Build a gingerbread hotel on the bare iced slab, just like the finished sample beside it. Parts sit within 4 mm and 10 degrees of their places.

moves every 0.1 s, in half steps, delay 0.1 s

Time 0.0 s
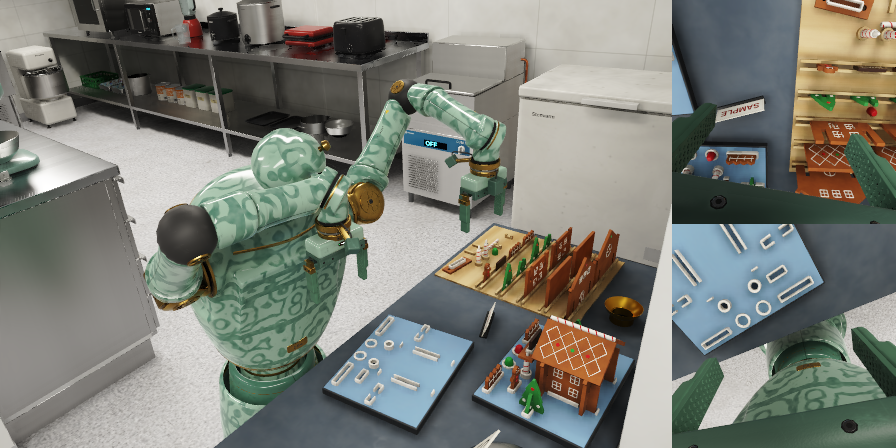C528 R489661482500600500420500440110e436598434 L576662543501600499579500561110e538599605

hold
R498494502 L498494502
R498482502e490474513 L498482502e490474497
R496466502498500498500e483454522 L496466502498500498500e487452496
R494452503e481444525 L497452504e490442497
R496446502e483446522 L497446504e492442497
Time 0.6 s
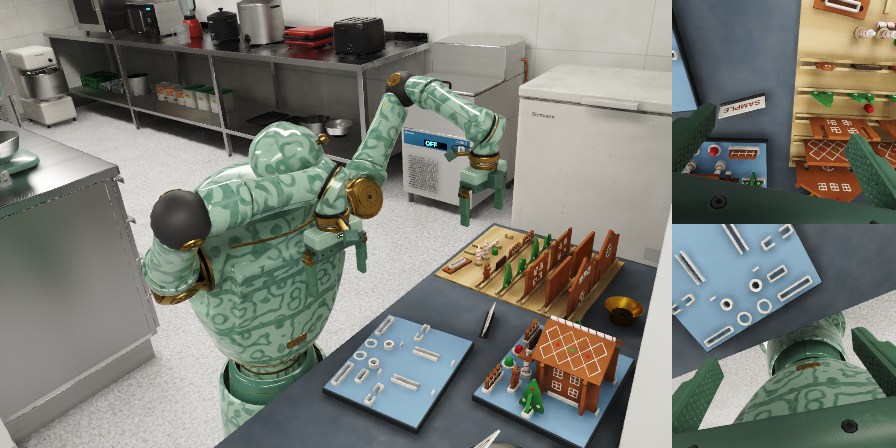C528 R489656483501600499420500440110e434592437 L575656544501600499579500561110e536593604

R500450500e484450520 L500448500e496446497
R500458500e488456516 L500456500e500452498
R500460500e492458515 L500460500e502456500
R500456500e490458515 L500458500e502456500
R500460500e492460513 L500460500e502456500
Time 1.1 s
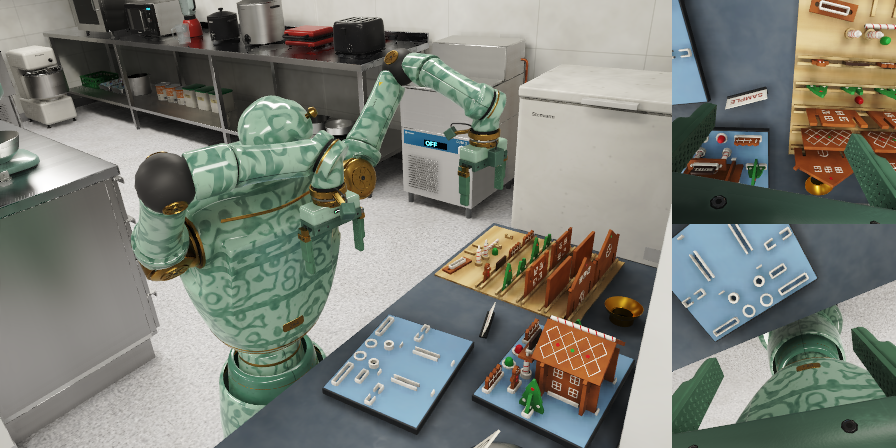C528 R489643483501600500420500440110e430579442 L575643544501600499579500561110e535579604

R500462500e493460511 L498460500e502458500
R500460500e493460511 L500460500e504458500
R500460498e493460511 L500462500500500500500e506458497
R500468498e495464509 L500468498e508460497
R502482498502500502500e499474504 L502480498e510470497
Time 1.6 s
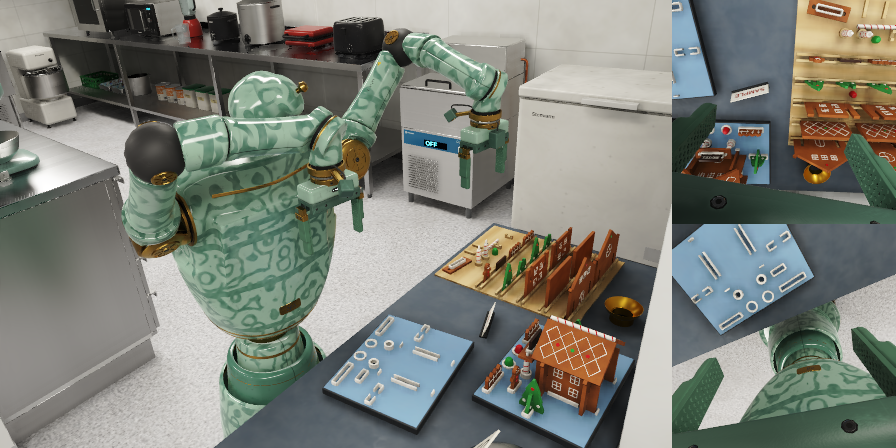C528 R489632483501600500420500440110e428568445 L575633544501600499579500561110e535567604

L502494498500500500500e508488497
hold
hold
L498496500500500500500
hold
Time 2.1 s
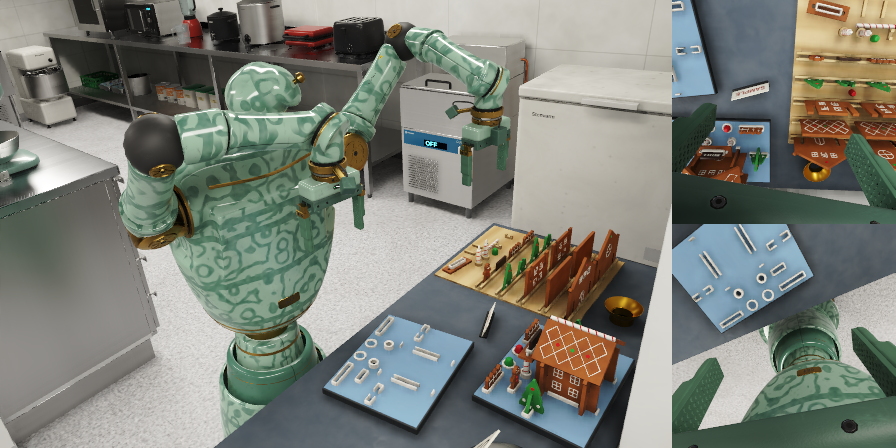C528 R489631482500600501420500440110e428565446 L576632543501600499579500561110e537564603

L498498502 B498500497
B493502486
B487503472
B484504467
B488503476
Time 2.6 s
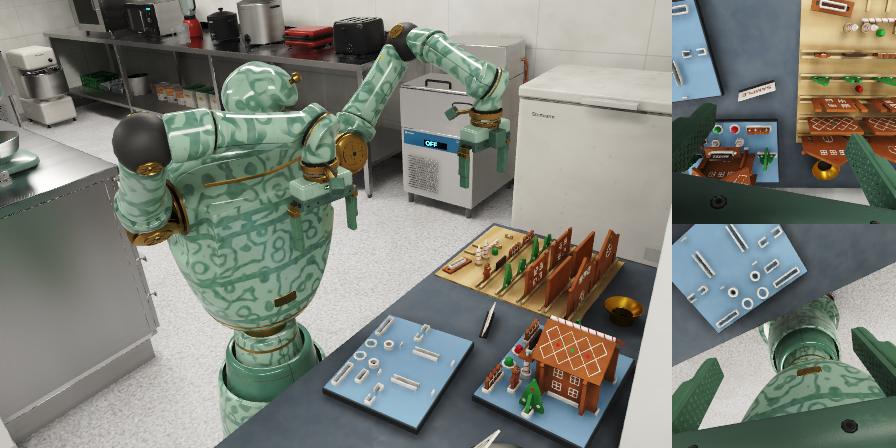C528 R485631483499600501418500443110e423565449 L575632540500600499582500558110e538564602

hold
hold
R502500498500500500500
R498498500 L498498500
hold
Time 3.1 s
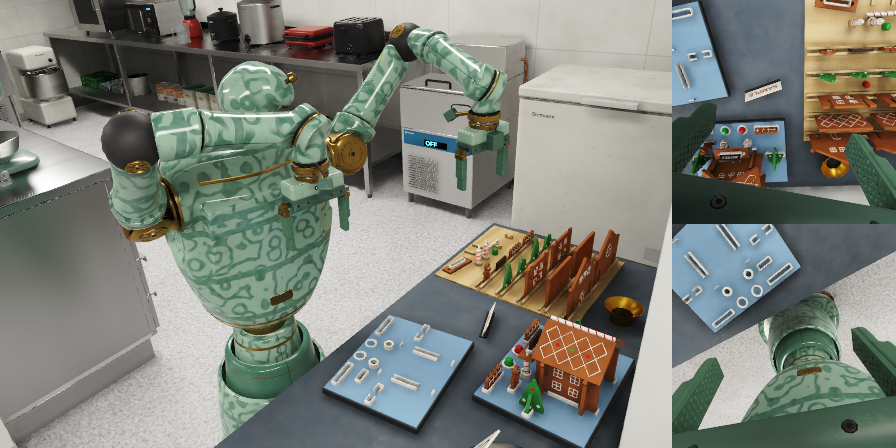C528 R481631483500600501416500446110e417565452 L573632537500600499584500554110e539564600

hold
hold
hold
hold
R476500485500504500500 L505476505500504500500e502506508
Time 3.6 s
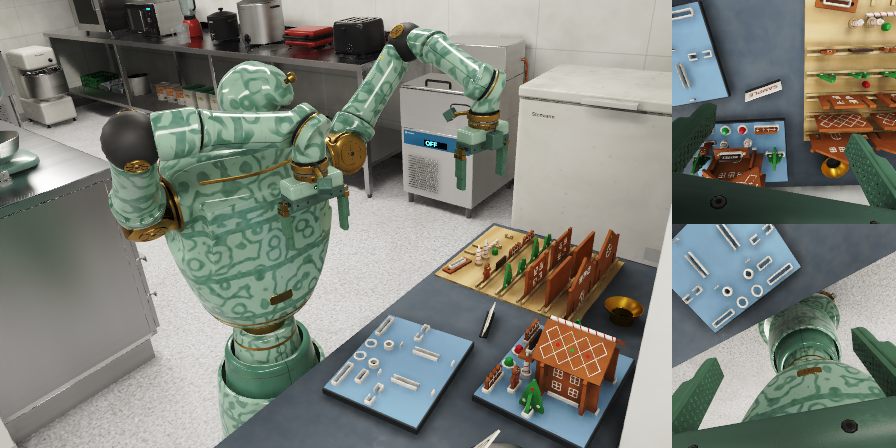C528 R481631483500600501416500446110e417565452 L573632537500600499584500554110e539564600

R454500465500510500500 L515456511500510500460e508516517
R432498449500516500500 L525456521500520500460e520534526
R418498440500520500500 L535468531500530500460e526542527
R411500435500522500500 L540488534500536500460
R408502434500522500500 L537506529500538500472
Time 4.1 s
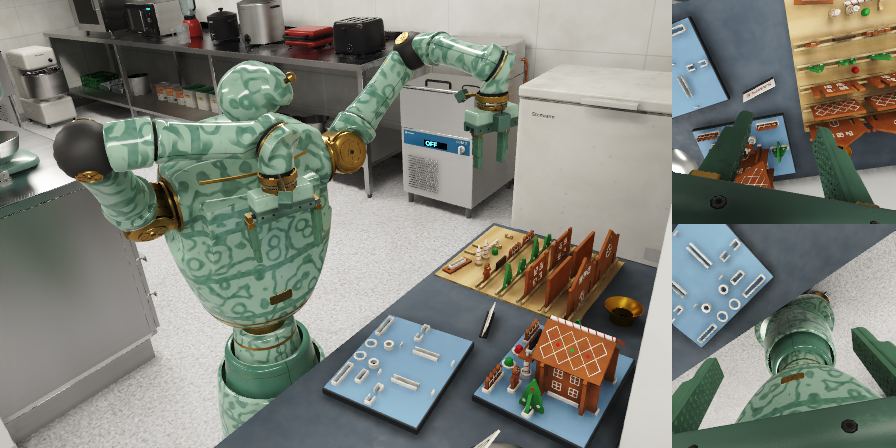C528 R465631472501600501409501458110e401565446 L579623542500600499592500539038e542570605

R408504434498522502500 L532528526502538500500
R406504434498524502500 L530546526502538500500
R406504434498526502500e395550487 L530564526502538500500
R407506436500526502500e402560490 L528574527500536498500
R406510434500528502500e402562498 L527578523500536498500
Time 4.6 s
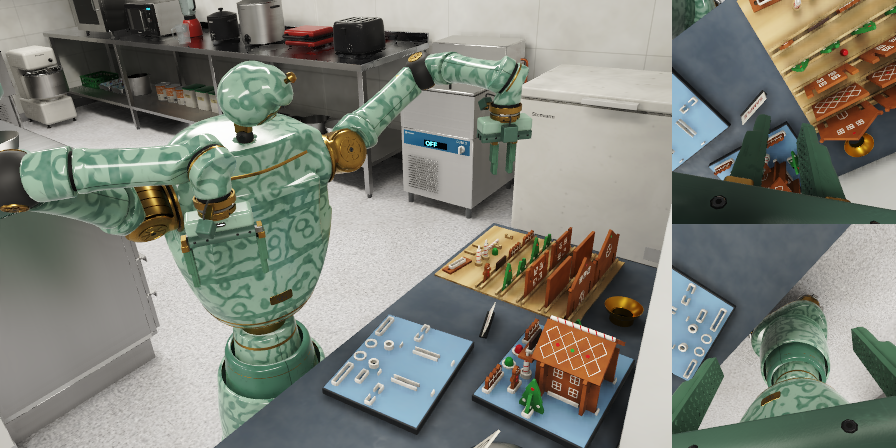C528 R441633454501600501402501479110e372573442 L588635550500600499600500504024e549584610

R407510436498530502500e408564507 L527578523502538500500
R405514438498534502500e413568514 L528580525502538500500
R406518440498536502500e418576517 L528580525500536500500
R408520444498536502500e429574521 L528582527500536500500
R416522450498536502500e441570523 L530584526500536498500
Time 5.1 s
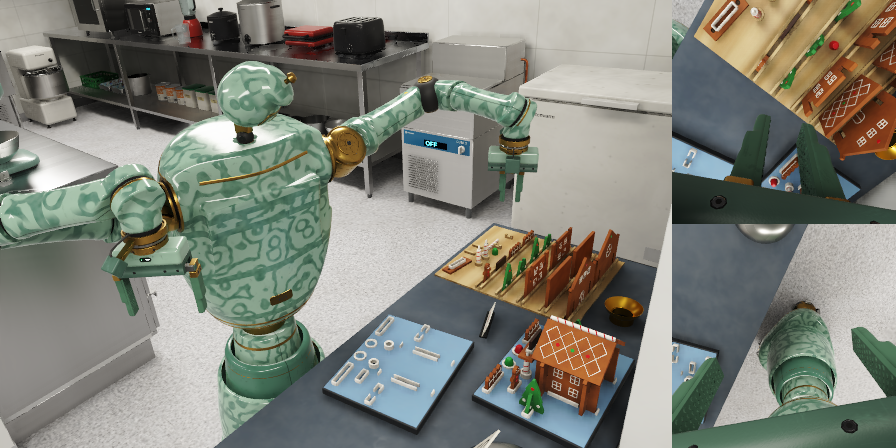C528 R416637437501600501400501509110e347592444 L596656556499600499595500470024e554601615

R434520461498532502500e459556519 L532590528500538498500
R456514475498524502500 L535592529502536498500
R477506487498512502500 L535596529502534500500
L533596530500530500500
L528598525500522498500
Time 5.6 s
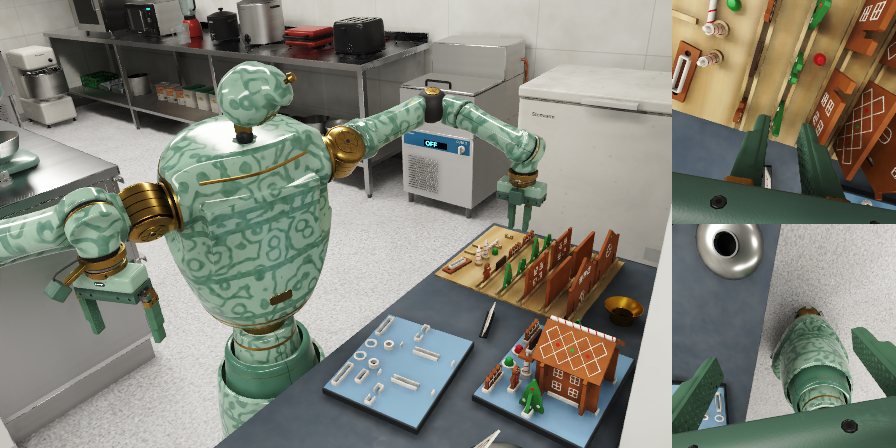C528 R404641430501600501404501529110e336605449 L605682563499600500580501440024e556608614

L523594520500514498500
R498500500 L513578512
L503558504
L498530500
L500508502
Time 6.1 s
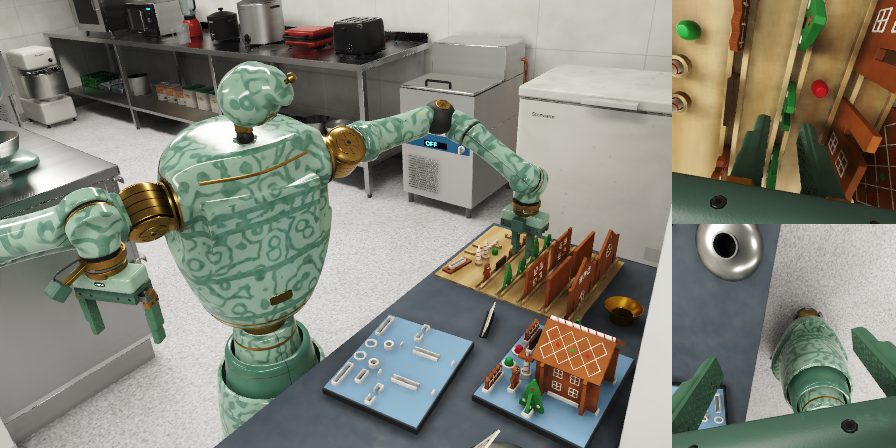C528 R404641430500600500404500529110e336605449 L608702566499600500574500433024e560616610

hold
hold
L502512500
L504524499500500498500
L504532499
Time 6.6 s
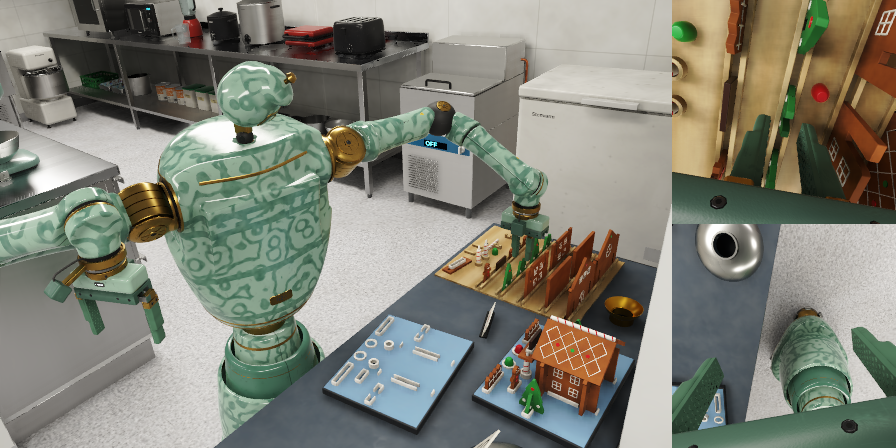C528 R403641430500600500404500529110e336605449 L609705567500600500574500433024e560616609

L502532500
L502526500
L500520500
hold
hold
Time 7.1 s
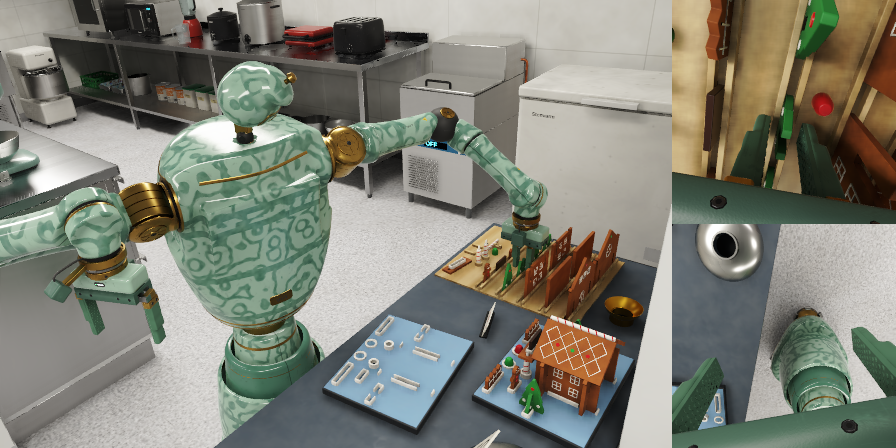C528 R404641430500600500404500529110e336605449 L610712566501600500574500433024e561620607

hold
L500500500500500500497
hold
L498500500500500500497
L498498500
L500498500500500500497
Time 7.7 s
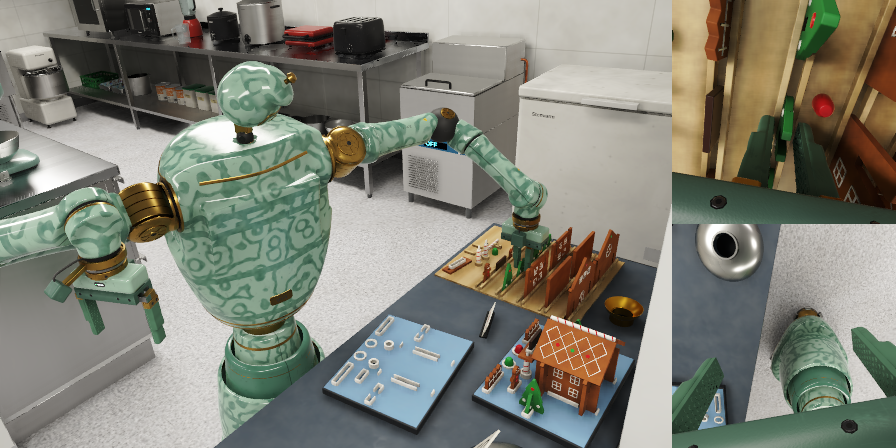C528 R404641430500600500404500529110e336605449 L610712566501600500574500433018e561620607

hold
L500500500500500500497
hold
L498498502500500500497
hold
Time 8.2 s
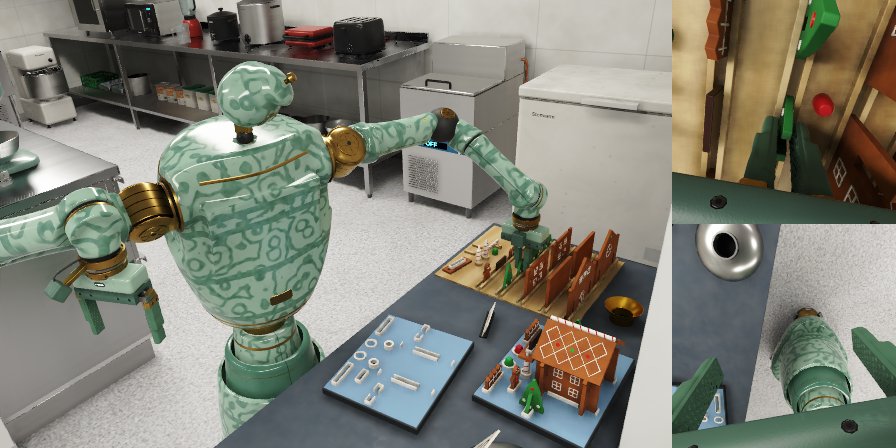C528 R403641430500600500404500529110e336605449 L610712566501600500574500433012e561620607

L500500500500500500497
L500500500
hold
hold
hold
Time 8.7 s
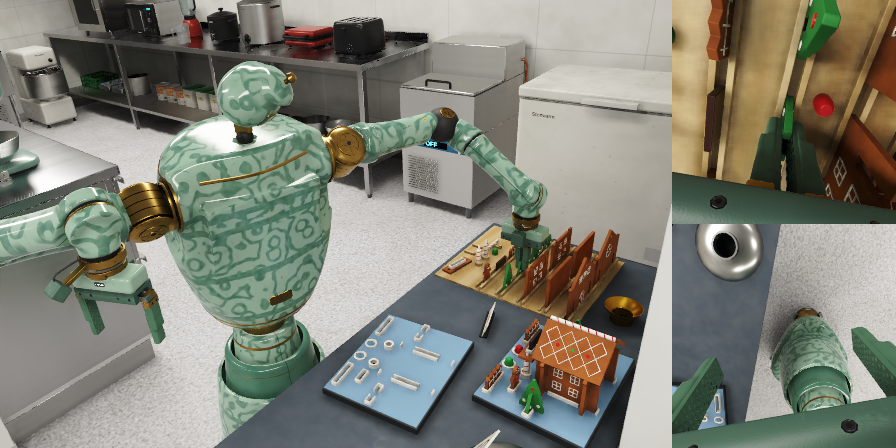C528 R403641430500600500404500529110e336605449 L610712566501600500574500433006e561620607

hold
L500484500
L500462500
L498436498
L492418489498498500500
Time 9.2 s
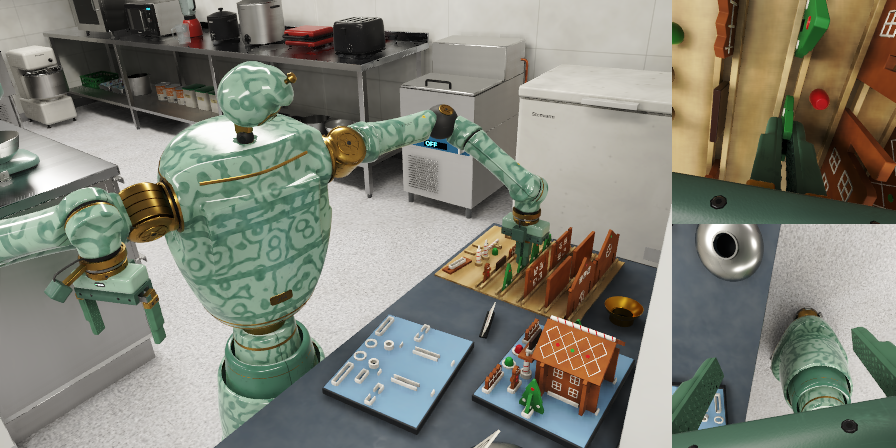C528 R404641430500600500404500529110e336605449 L610706566501600500574500433006e561618608

L480416465497496505500
L466428438494494509500
L454456418493492514500
L445478405493492516500
L440492402493492516500
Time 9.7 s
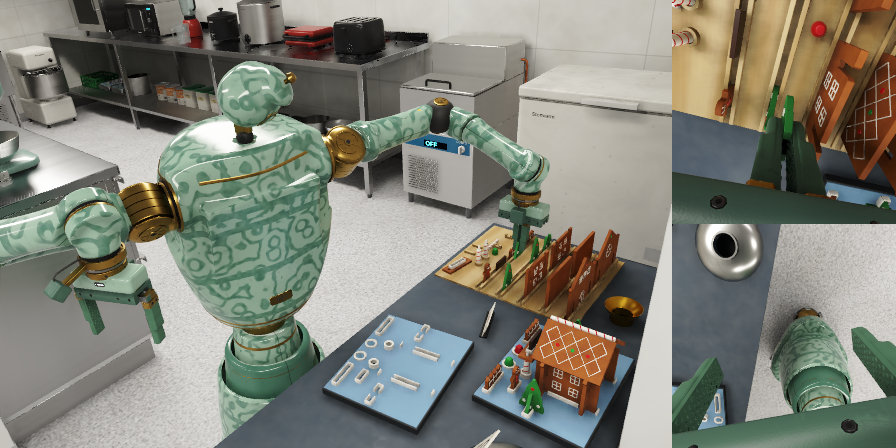C528 R403641430500600500404500529110e336605449 L601689552494600495578502437006e560615609

L440498402493494514500
L439498403495494513500
L437498405497496513500
L433498406497496513500e519538445
L434498408498496511500e518534439
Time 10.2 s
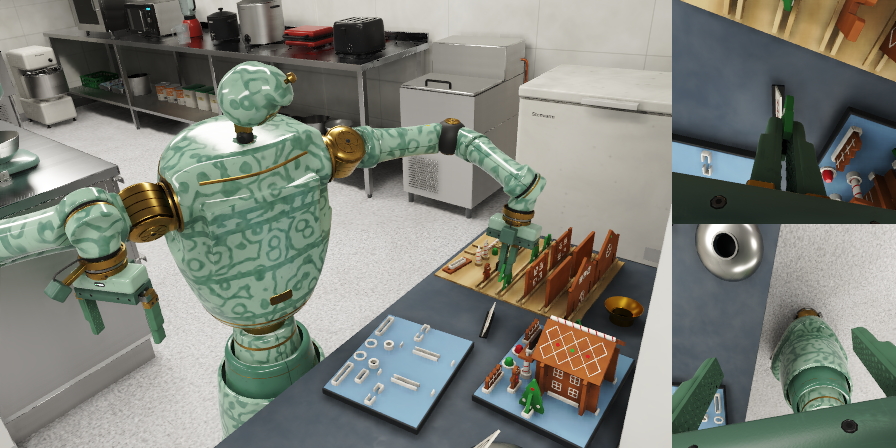C528 R404641430500600500404500529110e337605449 L585688525482598490580509441006e565626598

L432496410498498509500
L428498413500498508500
L427498413500498508500
L427498415502500508500
L424498420501500506500
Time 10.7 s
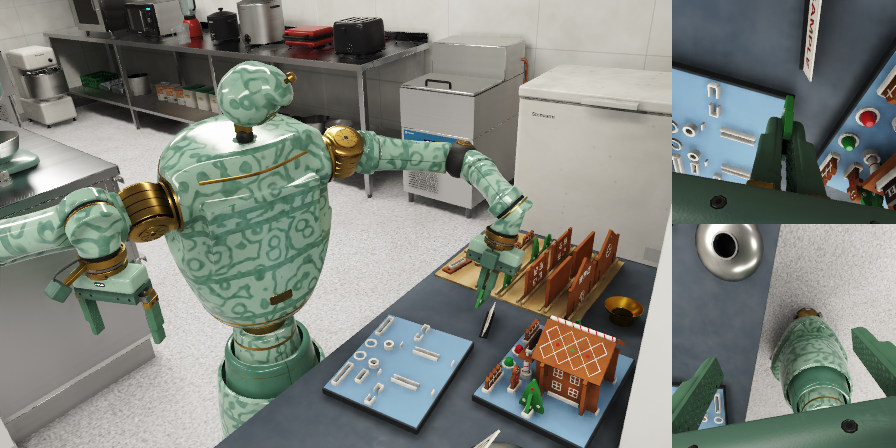C528 R403641430500600500404500529110e336605449 L566688501474596490581516443006e569635580

L420500421503500504500
L419500425
L417500428504502501500
L416506432504502499500
L413512437505502497500
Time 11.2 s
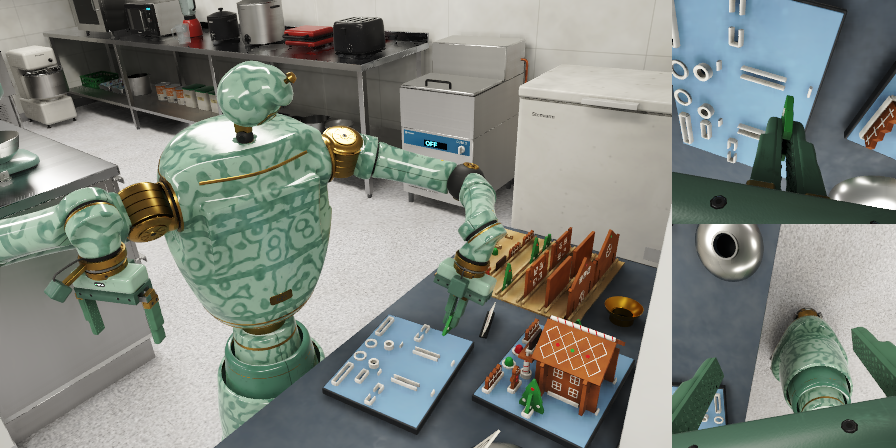C528 R403641430500600500404500529110e336605449 L544688480471596494580520443006e568641558

L410516441505502493500
L409516446504500489500
L406516450505500485500
L407516456504500481500
L408522462503500475500
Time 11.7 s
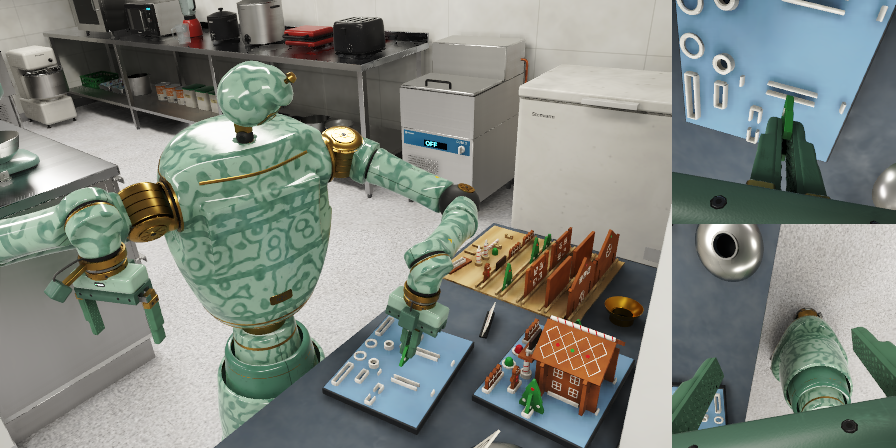C528 R404641430500600500404500529110e337605449 L519693465481598499581515443006e560644534

L416530471502498471500
L441540482499498478500
L470544492499498488500
L490530500
L498508502498500498500
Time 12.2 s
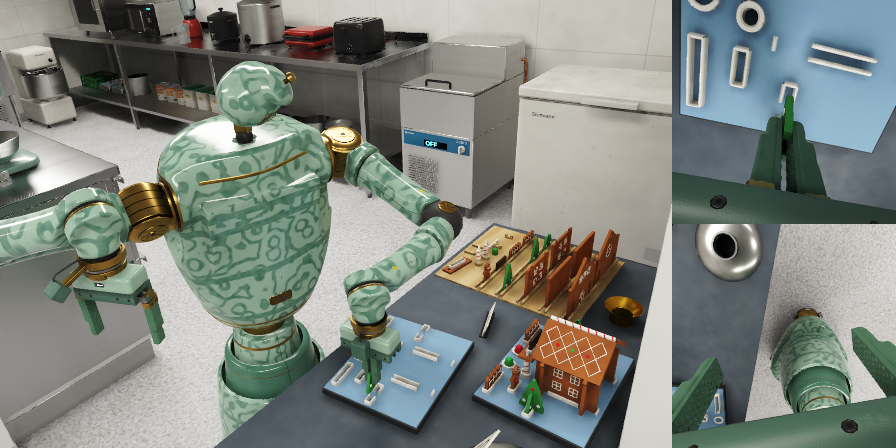C528 R403641430500600500404500529110e336605449 L503703459500600501583500445006e547645517

hold
hold
hold
L502504500
L502508500
L500508502
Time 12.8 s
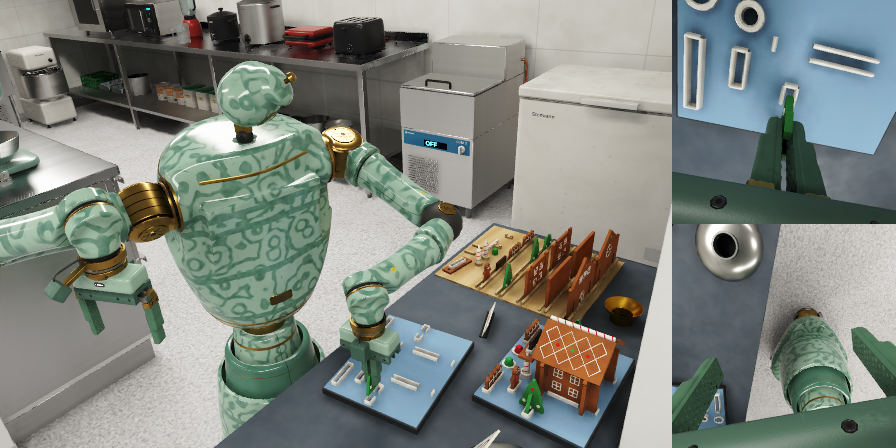C528 R403641430500600500404500529110e336605449 L503703459500600500583499445006e546646517

L500508502
L500508502
L500508500
L500508500
L500510500
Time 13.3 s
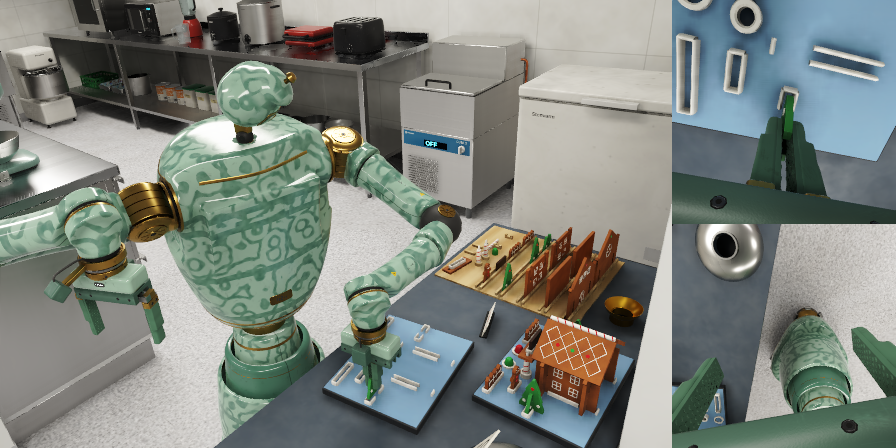C528 R403641430500600500404500529110e336605449 L503706459500600500583500445006e546648518

L500510502
L498508502
hold
L500502500
hold
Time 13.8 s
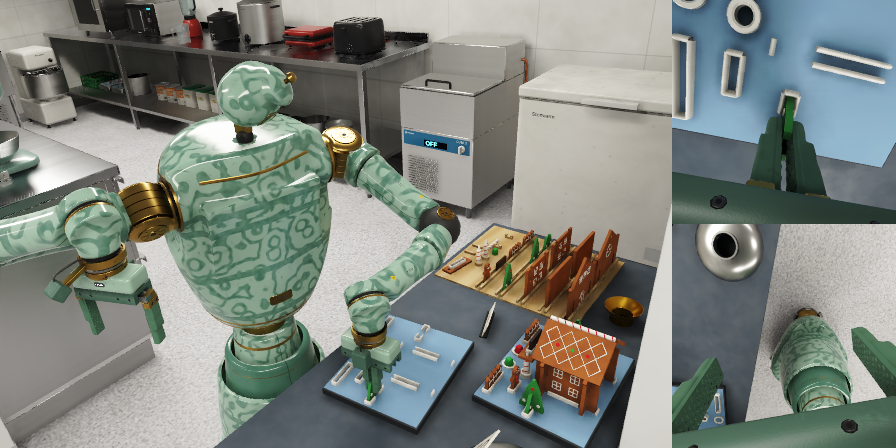C528 R403641430500600500404500529110e336605449 L503708459500600500583500445006e546649518

hold
L500500500500500500511
hold
hold
hold
L500486502
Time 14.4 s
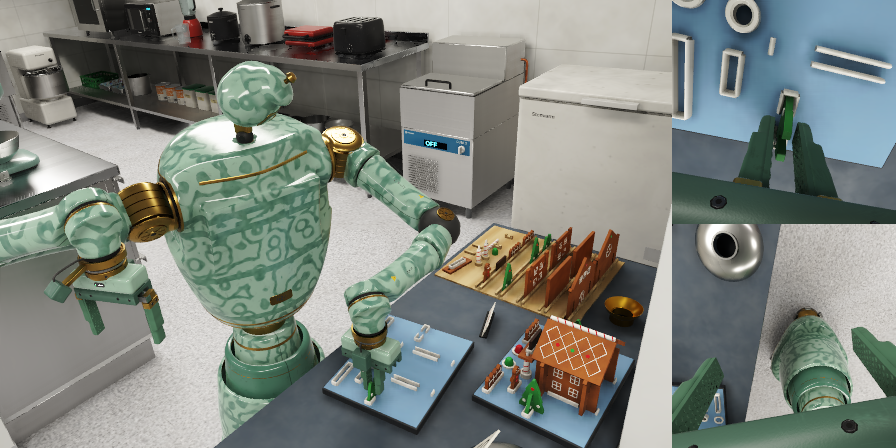C528 R403641430500600500404500529110e336605449 L503708459500600500583500445017e546649518

L500464500
L508442507
L519424521e529456510
L539432539e543460532
L558458559502502502500e555474556
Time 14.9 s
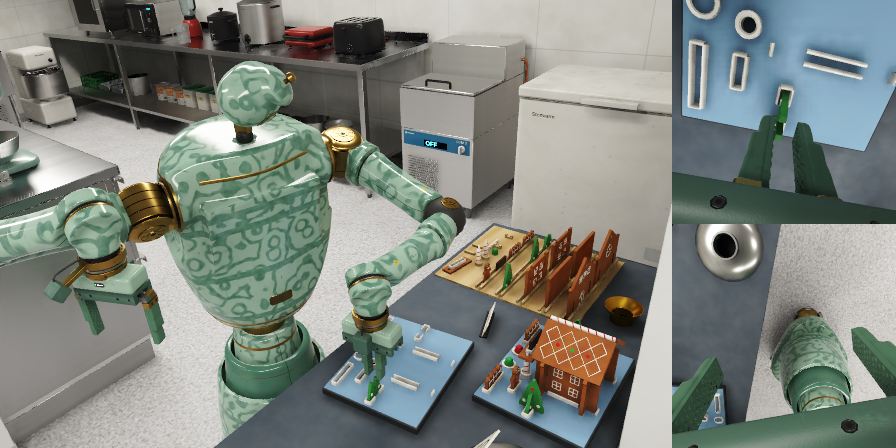C528 R403641430500600500404500529110e336605449 L505697461500600499583499445017e549642518

L571482573e557488578
L575492576502502500500
L576494578502504500504
L576496578502504500500
L575496576502504500506
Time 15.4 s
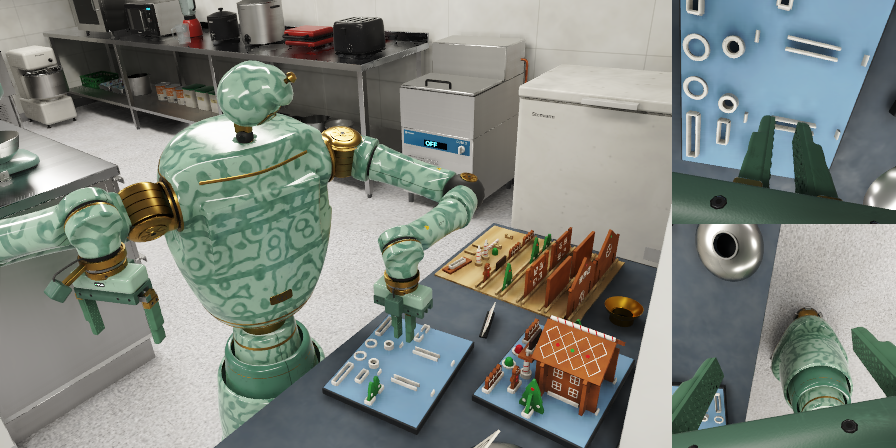C528 R403641430501600500404500529110e336605449 L523691479500600500582500443019e564638539

L576494578
L575494576500504500500
L575494576500504500500
L575494576502504500500
L573496576502504500500
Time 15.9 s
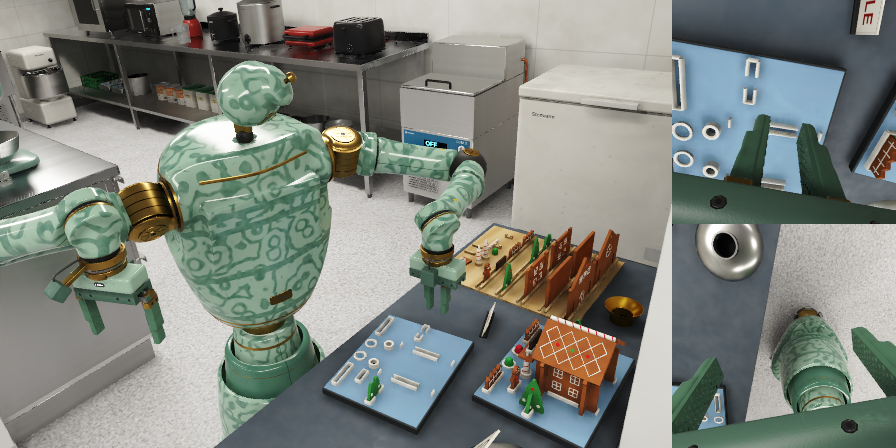C528 R403641430501600500404500529110e336605449 L544689499500600500580500440025e570634567

L575496576502504500500
L575494574500504500500
L573494575500504500500
L575494576
L575494576502504500500
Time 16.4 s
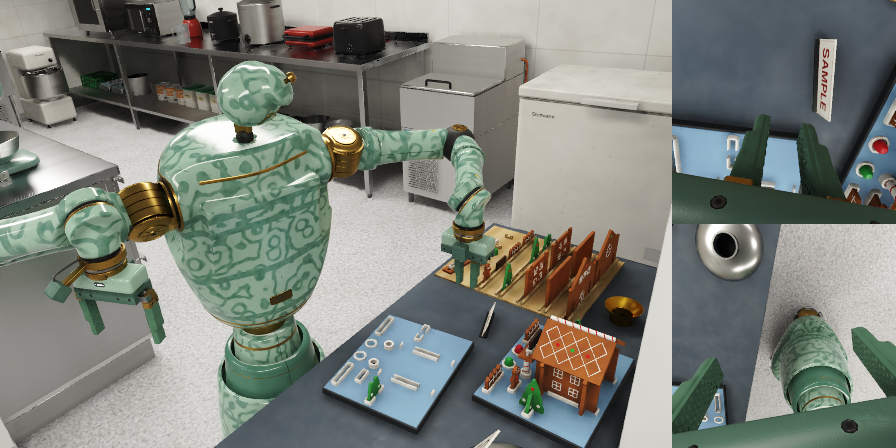C528 R403641430500600500404500529110e336605449 L562688517500600500578500437025e568627591

L575494576
L573494575500504498500
L575494574
L570502571500502500500
L568516569500502500500
